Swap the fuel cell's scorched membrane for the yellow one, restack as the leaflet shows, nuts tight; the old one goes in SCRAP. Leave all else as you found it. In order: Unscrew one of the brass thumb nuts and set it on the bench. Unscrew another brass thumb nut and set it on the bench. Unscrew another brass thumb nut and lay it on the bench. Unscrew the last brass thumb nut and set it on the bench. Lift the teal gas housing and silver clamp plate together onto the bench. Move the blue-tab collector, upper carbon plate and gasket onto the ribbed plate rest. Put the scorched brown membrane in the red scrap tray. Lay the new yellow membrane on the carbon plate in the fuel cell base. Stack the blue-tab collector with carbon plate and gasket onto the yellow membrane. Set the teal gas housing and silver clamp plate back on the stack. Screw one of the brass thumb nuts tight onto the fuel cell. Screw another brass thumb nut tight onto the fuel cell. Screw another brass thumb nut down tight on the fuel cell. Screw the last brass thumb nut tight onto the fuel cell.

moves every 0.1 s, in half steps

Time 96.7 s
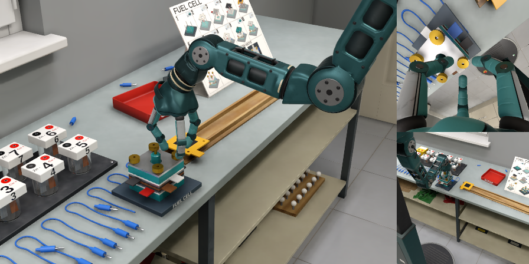C528 R486655523500600500596500471040t500472652i524514652m476514652e562602487

R499526502t500511500i490494500m510494500
R501520503t500504499i494497498m506497498
R499506502500494500500t500519490i476486485m525486485
R500500500500472500500t500505498i493496497m507496497
R500498500500444500500t500522489i473485482m527484482
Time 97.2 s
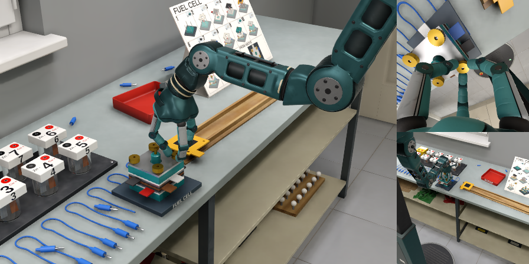C528 R486659523500600500599500486020t500482651i516509651m484509651e561601488

R500498500500418500500t500536476i458476461m542476460
R500500500500400500500t500541467i454473447m546473447
R500498500500390500500
R500498500500388500500
R499498502499388502500m545474448
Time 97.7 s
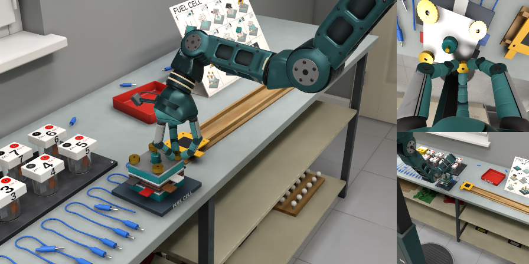C528 R486659523501600501575499566017t500484650i515508650m486508651e553596497

R499498502499390502500
R499498502502390501500
R499498502502390501500
R499498502502390501500
R499498502504390500500
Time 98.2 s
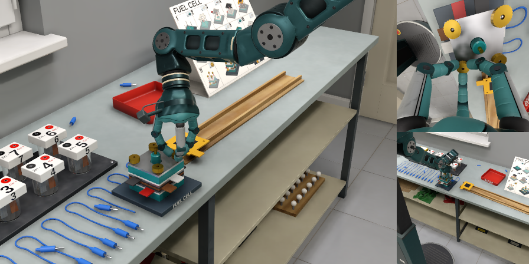C528 R486659523498600501471499596017t500484650i515508650m486508650e537582506

R500498500506388501500
R500498500504388500500
R498498499506388499500
R497498501506388499500
R497498501504388498500
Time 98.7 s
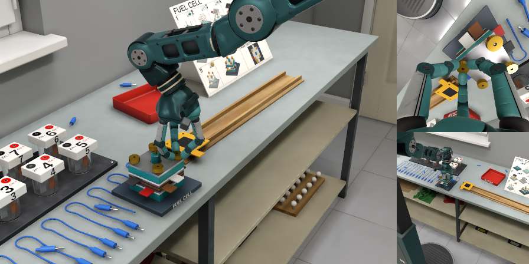C528 R486659523497600500403497522017t500484650i515508650m486508651e526573503

R498498499506388499500
R498498499506388499500
R498498499504388498500
R498498499504388498500
R498498499503386499500
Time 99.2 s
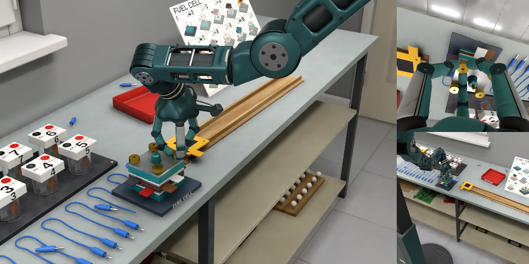C528 R486659523499600499425499434017t500484650i514508650m486508651e535586491

R498498499503388499500
R498498499502388501500
R499498497502386501500
R501498498503386502500
R501498498502388501500
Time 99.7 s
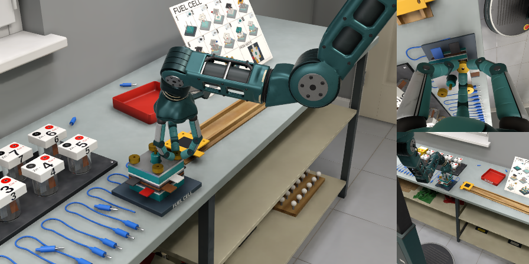C528 R486659523501600499521499402017t500484650i515508650m486508650e552598486

R501498498501392503500
R501498498502406504500
R500498500502428504500
R500498500501460503500
R500498500501486503500
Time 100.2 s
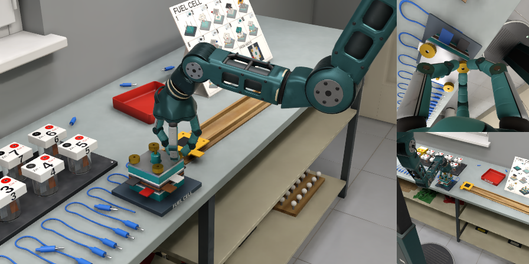C528 R486659523501600500582499442017t500484650i515508650m486508650e560601486

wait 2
Rt500532478i461478464m539478464
Rt500512494i484491491m516491491
Rt500499500i500500501m500500501
R500498500t500499500i501500500m499500500
R500490500500506500500t500499499i501500499m499500499
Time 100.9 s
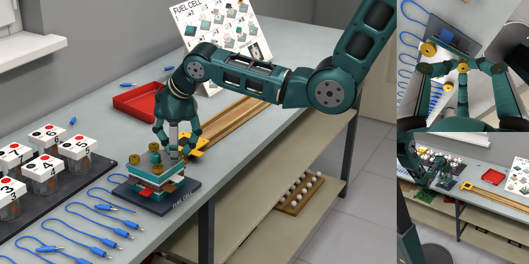C528 R486659523500600500582500443022t500481651i517510652m484509652e561602486

R500484500500514500500t500499499i501501499m499500499
R500482500500534500500t500495500i505503500m495503500
R500486500500558500500t500492501i507504501m493504501
R500492500500582500500t500493502i506504501m493504501
R498498499500600500500t500495501
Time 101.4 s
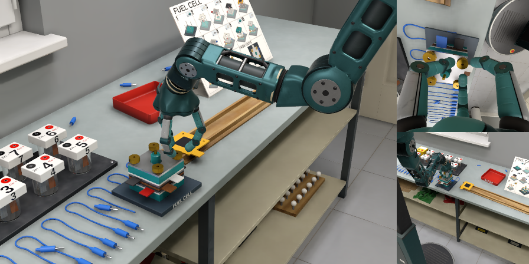C528 R486655523500600500550500413035t500474651i522513652m478513652e557600485

R498500499500608500500i502501501
R497500501500610500500t500499501i502501501
R497500501500610500500t500499501
R498500499501610498500
R500500500499610497500
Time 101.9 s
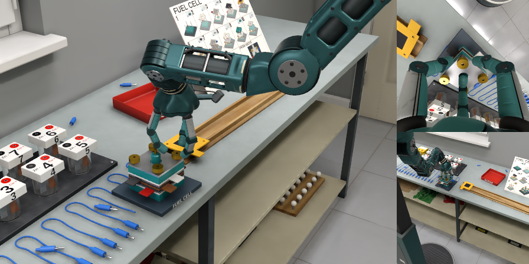C528 R486655523499600500451500413041t500471653i525514653m476514652e541591488

R499498502498610499500
R499498502500610500500
R499500502500608500500
R502500501500608500500
R502498501500610500500
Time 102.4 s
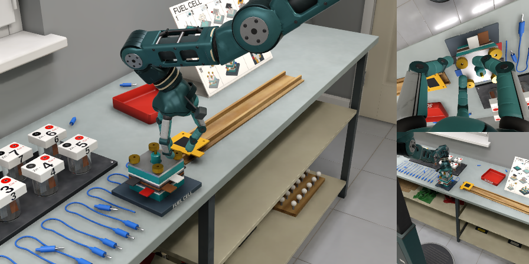C528 R486655523499600500400499498041t500471653i525514653m476514652e526575499

R502498501500610500500
R502500501500610500500
R502500501500610500500
R502500501499610502500
R502500501499608502500
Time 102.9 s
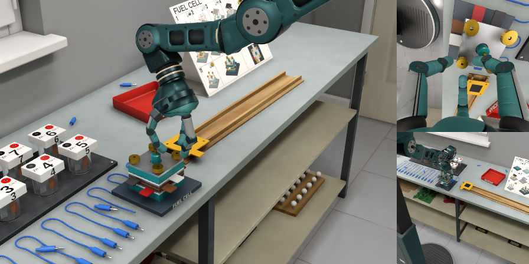C528 R486655523500600501449499586041t500471653i525514653m476514652e531577506

R502502501497608501500
R500502500499610502500
R501500498500610500500
R502500497500610500500
R501500498500608500500
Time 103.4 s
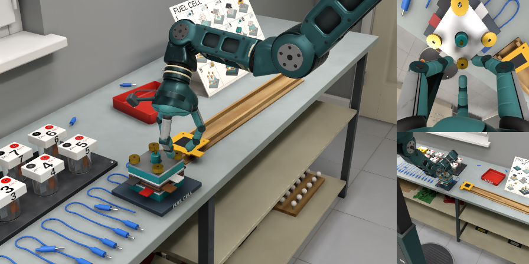C528 R486655523500600500539499592041t500471653i525514653m476514652e548592501

R503500499500608500500
R503500499500608500500
R501502498500610500500
R498500499502608501500
R498500499502590501500
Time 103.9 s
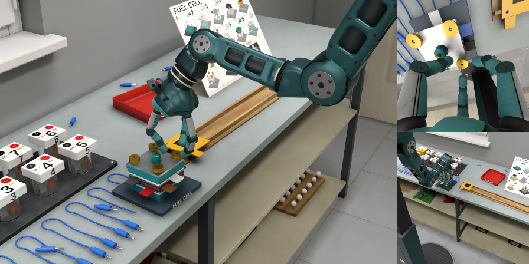C528 R486655523501600500600499504041t500471653i525514653m476514652e560601490

R498500499501570503500
R498500499502540501500
R500500500500512500500
hold
hold
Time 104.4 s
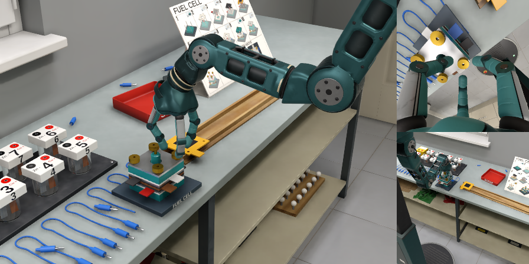C528 R486655523500600500596500471041t500471653i525514653m476514652e561602488

hold
hold
R501502498
hold
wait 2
R500514500t500506500i495497500m504498501
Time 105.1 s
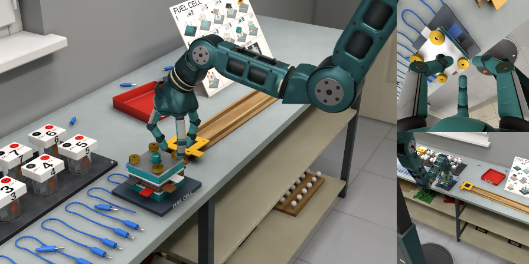C528 R486655523500600500596500471041t500471653i525514653m476514652e562602488

R500526500t500512500i490494500m509495501
R500520500t500512500i490494500m510494500
R500506500500496500500t500512495i485491493m515491493
R500502500500472500500t500526484i468481476m532481476
R501502498500444500500t500527483i468481474m532481474
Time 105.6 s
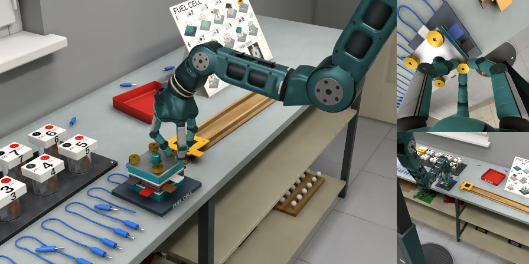C528 R486659523500600500598500480019t500483652i515509652m485509652e561601488

R500498500500418500500t500532478i462478466m537478466
R502498501498400499500t500539469i455474451m544475452
R502498501500390500500t500540467i455474448m545474449
R502498501500388500500i455474448
R502498501500390500500
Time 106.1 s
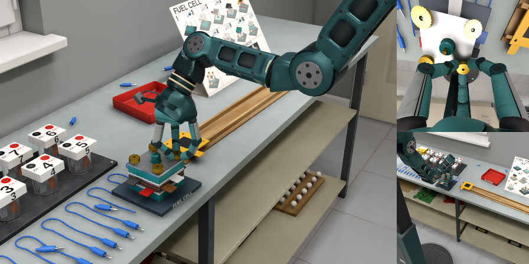C528 R486660523500600500582499558017t500484650i515509651m485508651e554596497

R502496501500390500500
R501496503502390501500
R499498502502388501500
R499496502502388501500
R499496502503390502500
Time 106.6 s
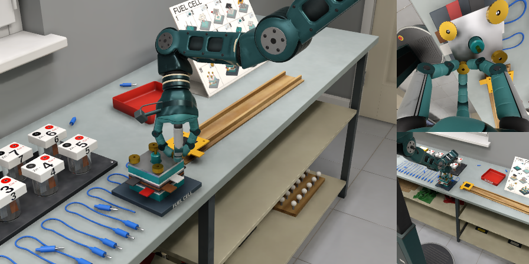C528 R486660523498600501480499598017t500484650i515509651m485508651e537582506

R499498502504390500500
R499496502504390500500
R498498499504390500500
R497496501506388499500
R497496501504388498500
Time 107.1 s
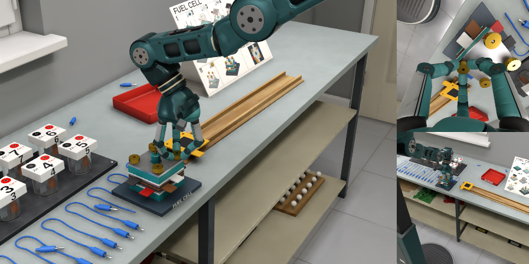C528 R486660523496600501405496531017t500484650i515509651m485508651e526574503

R497498501504388498500
R498498499504390498500
R498498499502390497500
R498498499502390497500
R498498499501388498500
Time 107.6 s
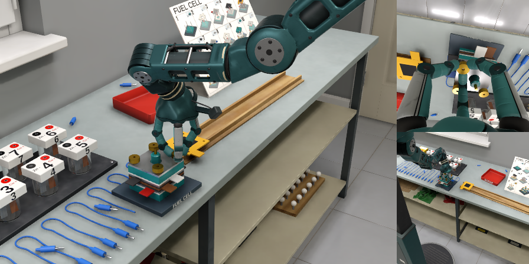C528 R486660523499600500419499442017t500484650i515509651m485508651e534586491

R498498499500388500500
R499498497500388500500
R499498497500388500500t500539469i454473447
R499498497503388499500
R501498498502388501500
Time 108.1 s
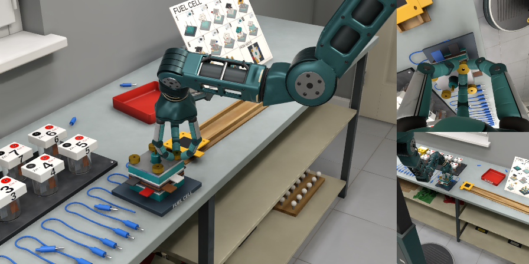C528 R486659523500600499511499401017t500484650i515509651m485508651e552598486

R501498498499392502500
R501498498499408502500
R501498498501430503500
R500498500501460503500
R500498500500486500500
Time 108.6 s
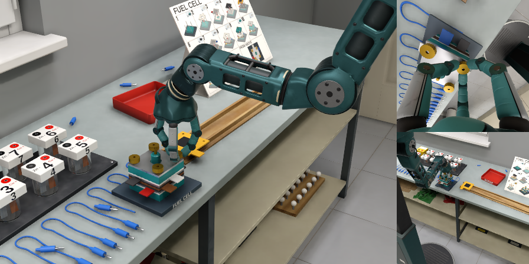C528 R486659523500600500582500442017t500484650i515509651m485508651e561602486

hold
hold
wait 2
R501496498
hold
hold
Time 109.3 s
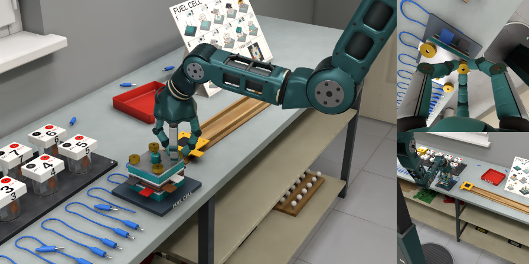C528 R486659523500600500582500443017t500484650i515509651m485508651e561602486

Rt500522487i471483478m528484479
Rt500499500i499500500m501500500
Ri501500500m499500500
R500496500500502500500t500499500
R500488500500506500500t500499499i500500499m499500499
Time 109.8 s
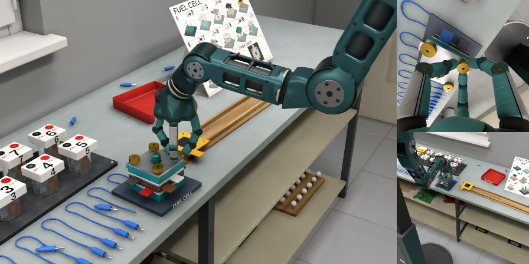C528 R486659523500600500582500442022t500481651i517510652m483510652e561602486

R500480500500514500500t500499499i501501499m499501499
R500482500500536500500t500492500i507504500m493504500
R502488501500558500500t500492501
R501494498498582499500t500493501m494504501
R498498499498600499500t500497501i503502501m497502501
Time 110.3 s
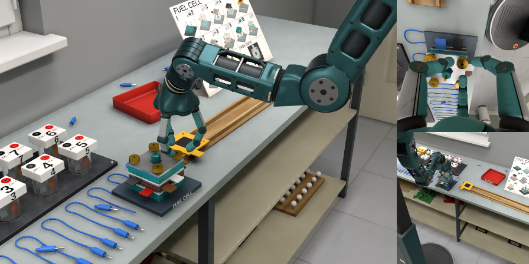C528 R486655523500600499550499413037t500473651i523513652m477513652e557600485

R497500501500608500500t500498501
R497500501501610498500
R500500500501610498500
R498498499500610500500
R498500499500608500500
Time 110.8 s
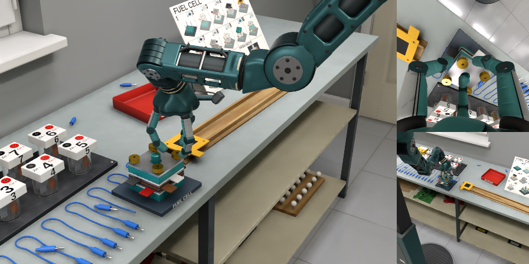C528 R486655523499600500442499419041t500471652i525514652m475514652e541591488

R499500502500610500500
R499498502500610500500
R501498503498610499500
R502500501498610499500
R502500501500608500500
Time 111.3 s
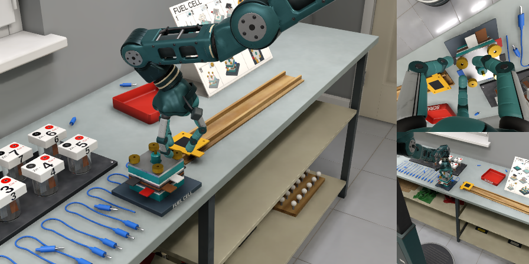C528 R486655523499600500400499509041t500471652i525514652m475514652e526575499

R502498501500608500500
R502500501500610500500
R502500501500610500500
R500500500498610499500
R500500500497610501500
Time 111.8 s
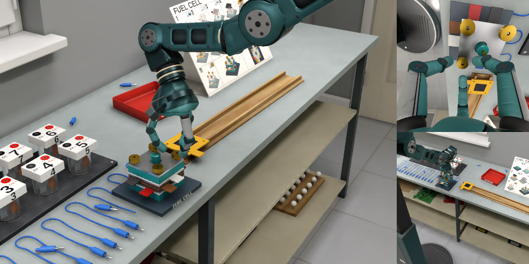C528 R486655523500600501448500586041t500471652i525514652m475514652e531576507

R502500501499610502500
R503502499500610500500
R503500499500610500500
R501500498500608500500
R501502498500610500500
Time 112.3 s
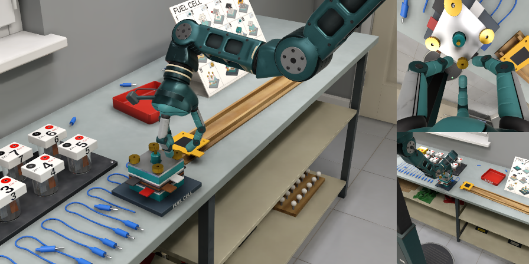C528 R486655523501600500557500582041t500471652i525514652m475514652e548592501

R501500498500608500500
R503500499502610501500
R503500499502610501500
R501500498500606500500
R498500499500590500500
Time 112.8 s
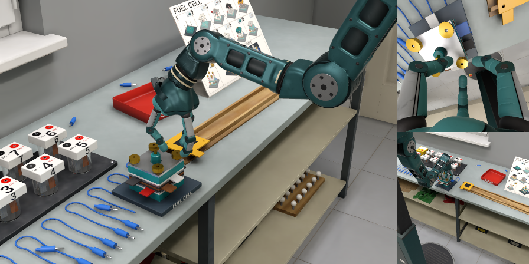C528 R486655523501600499600499495041t500471652i525514652m475514652e560601490

R497500498502568501500
R498502499502538501500
R500502500500514500500
hold
hold
hold
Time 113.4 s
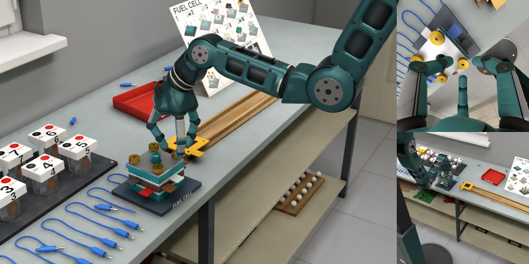C528 R486655523500600500596500471041t500471652i525514652m475514652e561602488

hold
hold
R500502500
hold
R500500500
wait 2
R500514500t500505500i495497500m504497500
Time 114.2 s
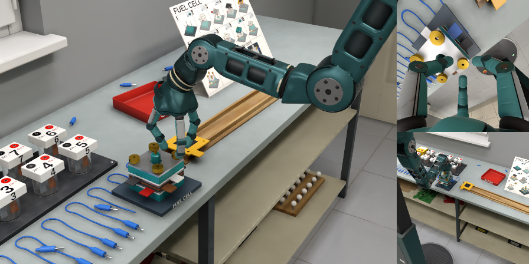C528 R486655523500600500596500471041t500471652i525514652m475514652e561601488

R500526500t500510500i491495500m509495500
R500520500t500511500i490494500m510494500
R500506500500494500500t500505498i493496497m507496497
R500500500500472500500t500519490i475486484m525486484
R500500500500444500500t500534477i460477463m540477463
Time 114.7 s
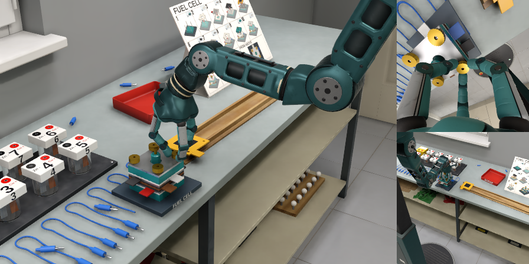C528 R486659523501600500599499486019t500482651i515509651m485509651e561601488

R500498500500418500500t500542467i453473447m546473448
R500498500499400502500m545474449
R500498500499392502500
R499498502500388500500t500539468
R499498502500388500500
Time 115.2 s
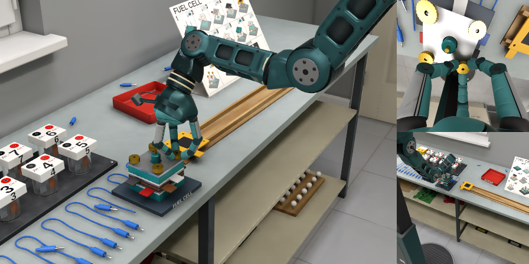C528 R486659523501600500575499566017t500484650i515508651m486508650e553596497

R499496502499388502500
R499496502501390503500
R499498502502390501500
R499498502503390502500
R500496500503390502500
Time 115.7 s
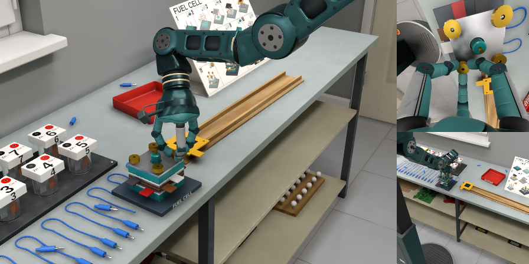C528 R486659523497600501470498595017t500484650i515509651m486508650e537583506

R498496499504388500500
R497498501506388499500
R498498499506388499500
R498496499506388499500
R498498499504388498500
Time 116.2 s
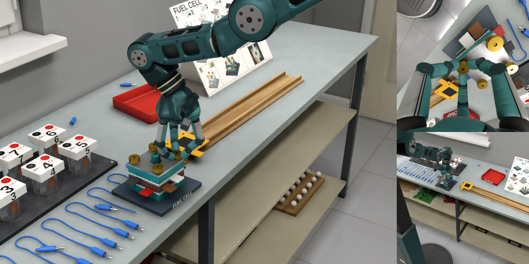C528 R486659523497600501402497521017t500484650i515508651m486508650e526573503

R497498501504390498500
R498498499504390498500
R498498499504388498500
R498498499501388498500
R498498499501388498500
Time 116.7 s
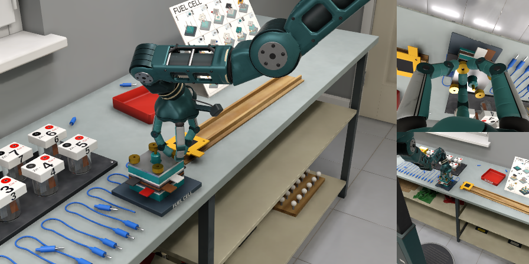C528 R486659523500600499432499426017t500484650i515508651m486508650e534586492

R498498499502388501500
R498498499502388501500
R499498497502386501500
R499498497503386502500
R501498498501388503500
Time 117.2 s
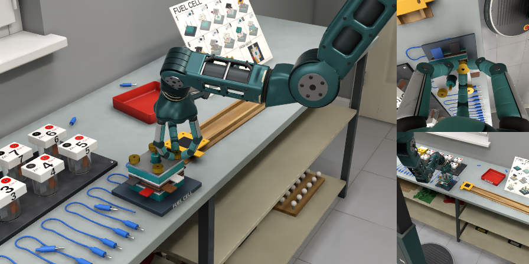C528 R486659523501600499531499405017t500484650i515508651m486508650e552598486

R501498498501392503500
R500498500502406504500
R500498500502428504500
R500498500501460503500
hold
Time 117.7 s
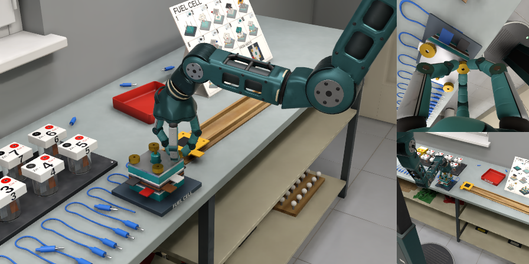C528 R486659523501600500582499443017t500484650i515508651m486508650e560601486

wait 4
R500496500
hold
hold
Rt500522487i471483479m528484480
R500496500500498500500t500499500i499500500m501500500
Ri501500500m499500500
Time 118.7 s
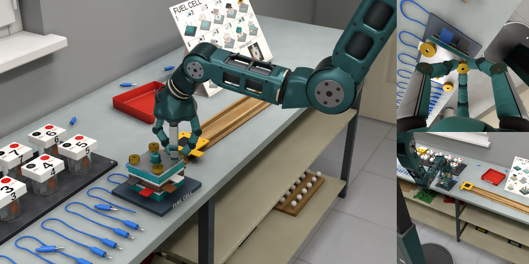C528 R486659523500600500582500443020t500482651i516509652m484509651e561602486

R499496502500502500500t500499500
R499490502500506500500t500499499i500500499m500500499
R500482500500514500500t500498499i501501499m499500499
R500480500500536500500t500493501i507504500m494504500
R501486498500558500500t500493502m492504501
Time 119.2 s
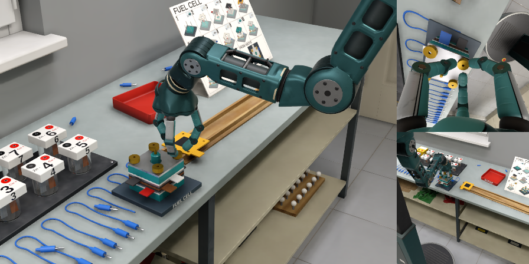C528 R486656523500600500573500432026t500478650i519511651m482510651e560601486

R501494498500582500500t500494502i506504501
R500500500500600500500t500496501i503502501m497502501
R498500499500608500500
R497500501500610500500
R497500501501610498500
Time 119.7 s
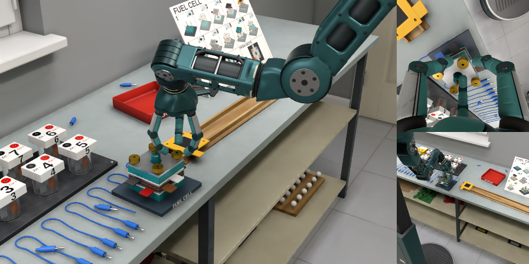C528 R486655523499600500480499402040t500471652i525514652m475514652e548596486

R498498499501610498500
R500498500500610500500
R499500502500610500500
R499500502498608499500
R499498502498608499500
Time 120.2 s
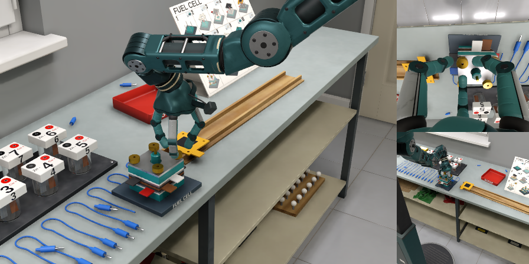C528 R486655523499600500409500458041t500471652i525514652m475514652e531582494

R502498501500610500500
R502500501500610500500
R502500501500610500500
R502498501500610500500
R502500501498610499500
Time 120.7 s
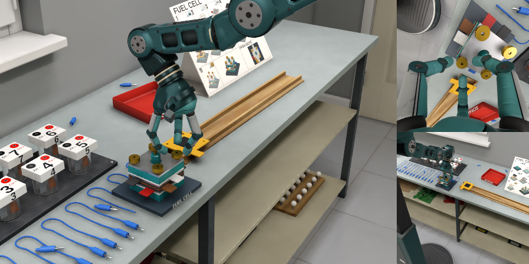C528 R486655523500600501425500566041t500471652i525514652m475514652e526572505

R502502501497610501500
R502500501499608502500
R503500499500608500500
R501500498500608500500
R501502498500610500500
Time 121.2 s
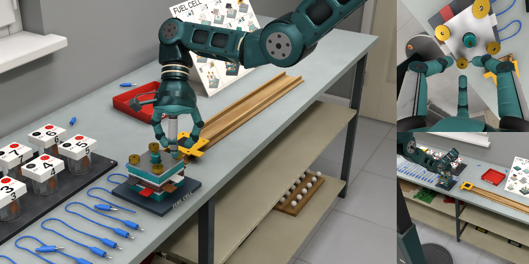C528 R486655523500600500518500598041t500471652i525514652m475514652e541586505

R503502499500610500500
R503500499500608500500
R501500498500610500500
R501500498502610501500
R501500498502610501500
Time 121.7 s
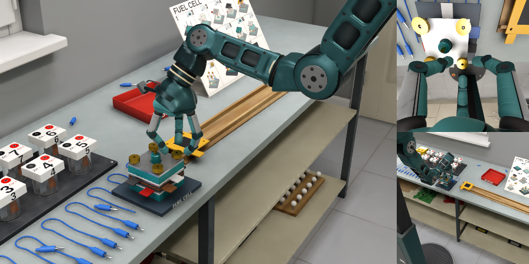C528 R486655523501600500594499533041t500471652i525514652m475514652e557598494

R498500499502604501500
R498500499500590500500
R498500499499570502500
R498500499501540503500
hold
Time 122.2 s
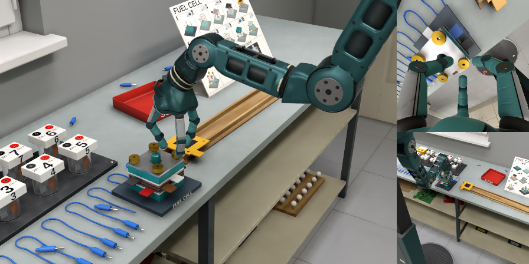C528 R486655523499600500596501471041t500471652i525514652m475514652e561602488

hold
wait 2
R502502501
R503504499
hold
hold
